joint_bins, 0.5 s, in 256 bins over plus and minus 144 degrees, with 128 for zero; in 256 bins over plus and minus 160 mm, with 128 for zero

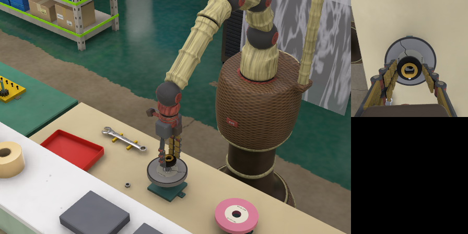R joints -6 24 33 68 0 54 -90, 699 75 157, 1 0 -100, 99 11 1, 56. Torso joints 243. Camera 1714 1014 1431, -59 -52 -62, -67 74 0

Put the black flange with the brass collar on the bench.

124 122 131 135 128 124 128 91 128
